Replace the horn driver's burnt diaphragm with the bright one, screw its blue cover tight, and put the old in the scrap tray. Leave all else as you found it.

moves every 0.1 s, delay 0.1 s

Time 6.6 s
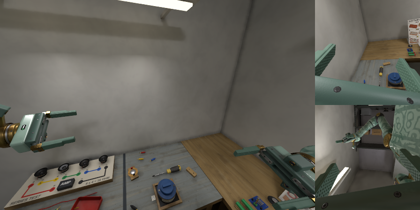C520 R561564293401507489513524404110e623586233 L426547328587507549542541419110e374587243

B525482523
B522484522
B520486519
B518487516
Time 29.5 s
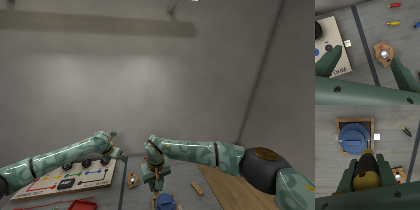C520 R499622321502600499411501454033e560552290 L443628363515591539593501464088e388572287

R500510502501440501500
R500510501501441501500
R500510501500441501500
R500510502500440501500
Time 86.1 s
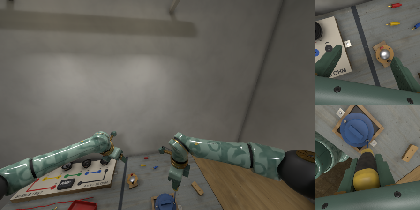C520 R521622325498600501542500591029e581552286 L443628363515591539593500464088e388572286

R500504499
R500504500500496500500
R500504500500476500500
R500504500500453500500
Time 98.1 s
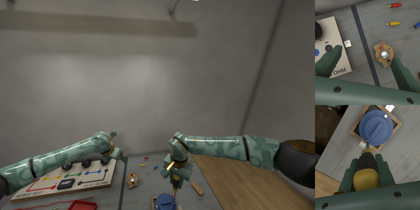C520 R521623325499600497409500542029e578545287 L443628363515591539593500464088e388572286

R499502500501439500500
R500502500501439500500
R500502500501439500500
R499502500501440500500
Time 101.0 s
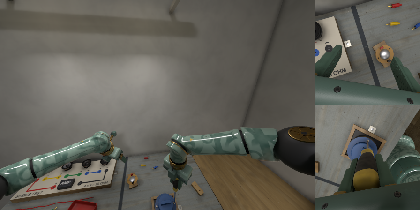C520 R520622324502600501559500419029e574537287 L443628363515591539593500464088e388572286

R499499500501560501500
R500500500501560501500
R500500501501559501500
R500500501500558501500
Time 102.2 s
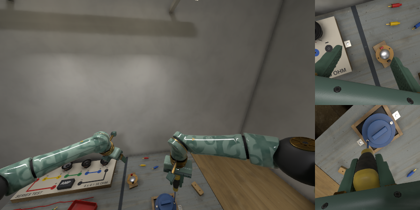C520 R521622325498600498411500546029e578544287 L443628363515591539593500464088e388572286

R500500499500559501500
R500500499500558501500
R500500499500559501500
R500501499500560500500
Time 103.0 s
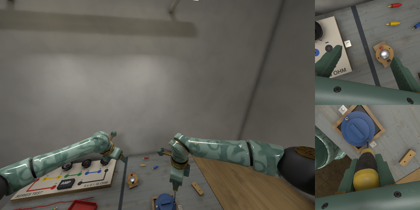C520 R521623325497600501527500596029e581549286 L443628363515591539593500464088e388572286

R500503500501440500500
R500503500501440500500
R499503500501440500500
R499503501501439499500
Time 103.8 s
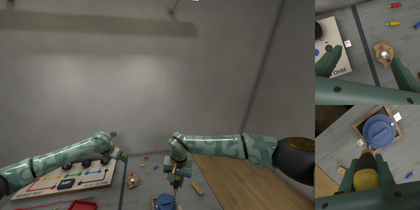C520 R520623325500600497400500510029e576543288 L443628363515591539593500464088e388572286

R499503501501440500500
R499503500501440500500
R499502500501439501500
R500502500500439501500
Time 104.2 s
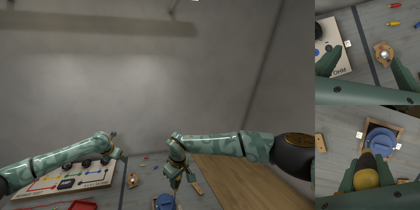C520 R520623325503600498438500422029e574540288 L443628363515591539593500464088e388572286

R500502500500440501500
R499502500501439501500
R499502500501439500500
R499502500500440500500
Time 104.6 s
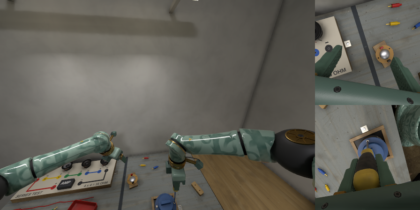C520 R520623325503600501522500403029e573538288 L443628363515591539593500464088e388572286

R500502500500440501500
R500502500500440501500
R500502500500440500500
R500502500500439500500
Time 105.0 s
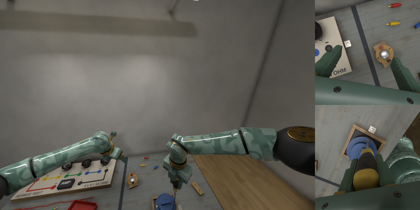C520 R520623325501600502589500455029e574536287 L443628363515591539593500464088e388572286

R500502500500443500500
R500502500500464500500
hold
R500503500500497501500
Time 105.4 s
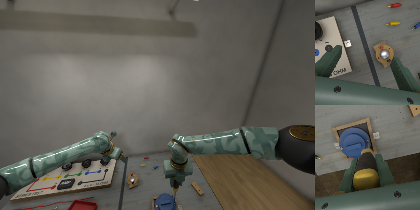C520 R520623325500600502598500518029e574536287 L443628363515591539593500464088e388572286

hold
hold
R500500500
R500499500501504500500
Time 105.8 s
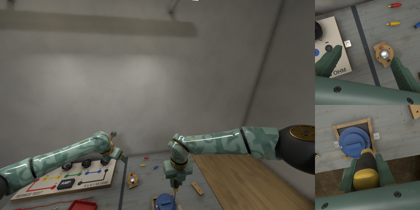C520 R521623325499600502598500519029e575536287 L443628363515591539593500464088e388572286

R499498500500525500500
R499498499500546501500
R499499499501556501500
R499499499501559501500
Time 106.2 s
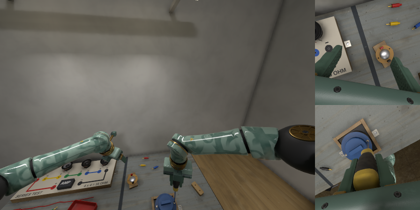C520 R520622324501600502596500473029e574536287 L443628363515591539593500464088e388572286

R500500500500559501500
R500500500500559501500
R500500500500560501500
R499500500501559501500
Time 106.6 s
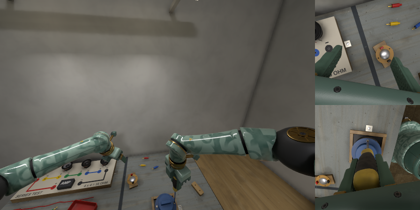C520 R520622324502600500529500404029e574538287 L443628363515591539593500464088e388572286

R499500500501560501500
R500500501501558501500
R500500501501559501500
R500500501501559501500
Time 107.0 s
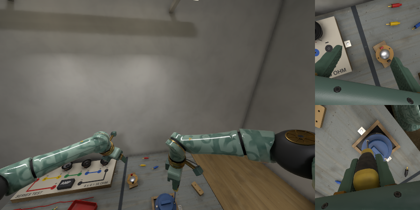C520 R520622325502600498443500418029e574540288 L443628363515591539593500464088e388572286

R500500500501558501500
R500500500501558501500
R500500500501559501500
R500500501501560501500
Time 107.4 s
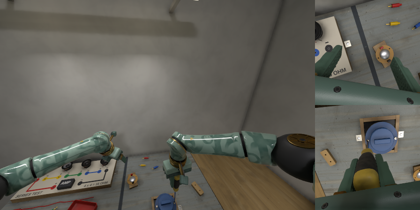C520 R520622325500600497402500480029e575541288 L443628363515591539593500464088e388572286

R500500500500559501500
R500500500500559501500
R500500500501559501500
R500500500500559500500
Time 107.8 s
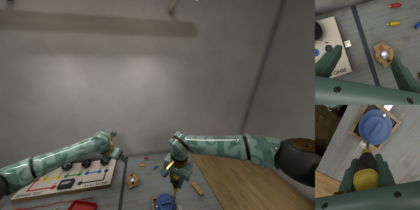C520 R520622325498600498423500564029e578544287 L443628363515591539593500464088e388572286

R500500500500560501500
R500500499500560501500
R500501499500559500500
R500502499500550500500
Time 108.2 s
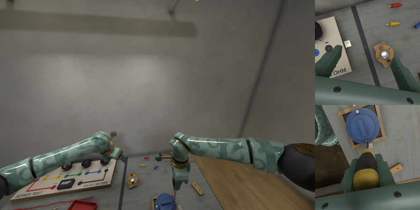C520 R520622325497600500513500599029e580548286 L443628363515591539593500464088e388572286

R500503500500510500500
R500504500500465500500
R500503500500445500500
R500503500501441500500
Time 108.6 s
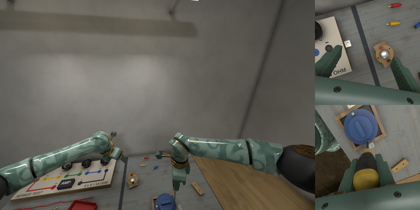C520 R520623325497600499487500599029e580548287 L443628363515591539593500464088e388572286

R500503500501439500500
R500503500501439500500
R500503501501440500500
R499503501501439500500
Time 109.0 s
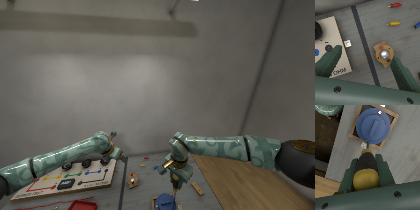C520 R521623325498600498421500561029e578545287 L443628363515591539593500464088e388572286

R499503500501439500500
R499503500501439500500
R499503500501441500500
R499503500501440500500
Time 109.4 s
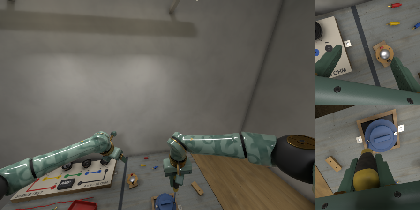C520 R520623325501600497403500477029e575542288 L443628363515591539593500464088e388572286

R500503500501439501500
R500503501500439501500
R499502501500440501500
R499502500501440500500
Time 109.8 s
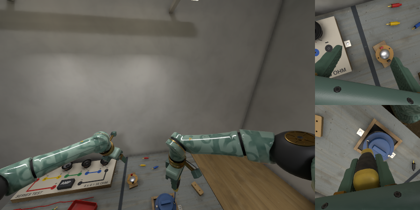C520 R520623325503600498466499406029e573539288 L443628363515591539593500464088e388572286

R499503499501439501500
R500503500500439501500
R500503500500440501500
R500503500500440500500
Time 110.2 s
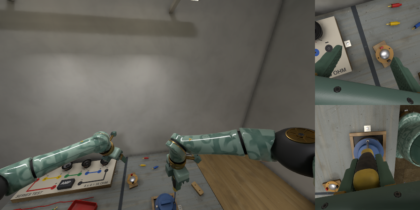C520 R520623325502600501543500410029e573538288 L443628363515591539593500464088e388572286

R500503500501439500500
R500503500500439500500
R500503500500440500500
R500503500500443500500
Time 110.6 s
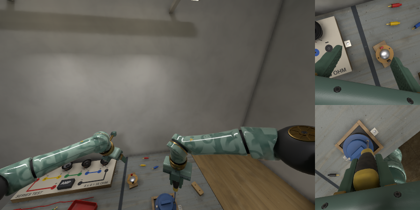C520 R520623325501600502597500476029e574536287 L443628363515591539593500464088e388572286

R500503500500464501500
R500503500500487501500
hold
hold
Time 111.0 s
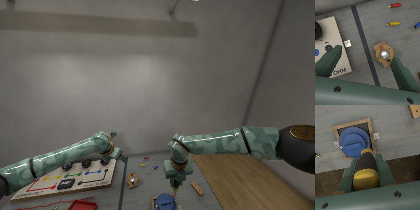C520 R521623325499600502598500518029e575536287 L443628363515591539593500464088e388572286

R500500500
R500499500501503500500
R499498500500524500500
R499498499500546500500
R499499499501556501500
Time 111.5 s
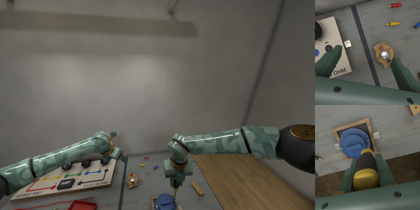C520 R520622325500600502600500493029e574536287 L443628363515591539593500464088e388572286

R500500499501559501500
R500500500500560501500
R499500500500559501500
R499499500500559501500
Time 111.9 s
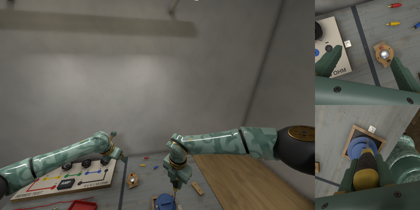C520 R520622324502600502567500426029e574536287 L443628363515591539593500464088e388572286

R499499500501559501500
R500500500501559501500
R500500501501559501500
R500500501501559501500
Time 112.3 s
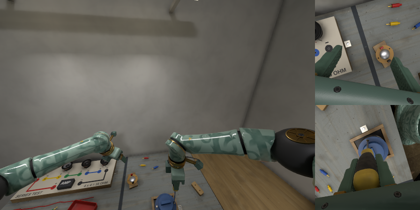C520 R520622324503600499485500401029e573538288 L443628363515591539593500464088e388572286

R500500501501559501500
R500500500501559501500
R500500500501559501500
R500500500501559501500
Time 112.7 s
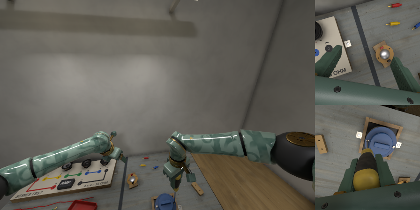C520 R520622325501600497414500450029e575541287 L443628363515591539593500464088e388572286

R500500500500559501500
R500500500500559501500
R500500500500559500500
R500500500500560500500
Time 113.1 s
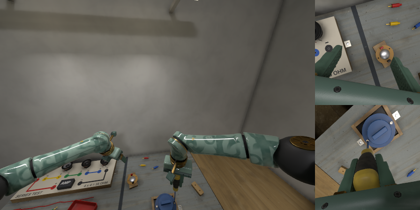C520 R521622325498600497411500545029e577544287 L443628363515591539593500464088e388572286

R500500500501560500500
R500500499501559501500
R501500499500559501500
R501501500500559501500
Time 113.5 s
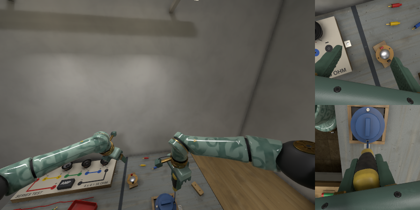C520 R520622325497600500469500595029e579546287 L443628363515591539593500464088e388572286

R500502499500556500500
R500502500500535500500
R500502500500512500500
hold
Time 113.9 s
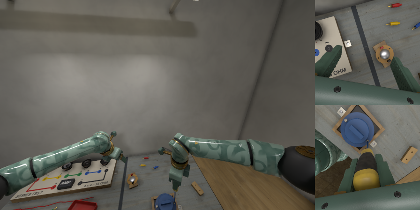C520 R521622325498600501542500591029e581549286 L443628363515591539593500464088e388572286

hold
R500503500500477500500
R500504500500454500500
R500504500500445500500
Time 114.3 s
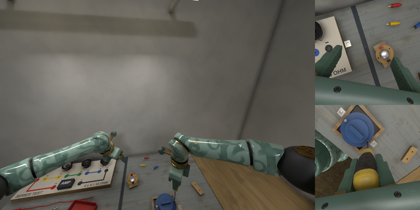C520 R520622325497600500522500598029e580548287 L443628363515591539593500464088e388572286

R500504500501444500500
R500503500501444500500
R500503500501444500500
R500503501501444500500
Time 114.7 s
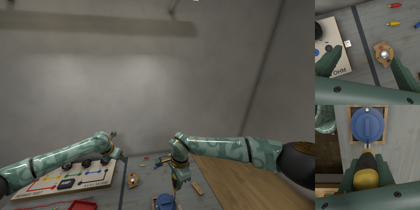C520 R521622325497600498452500588029e579546287 L443628363515591539593500464088e388572286

R500503501501444500500
R499503500501445500500
R499503500501443500500
R499503500501444500500
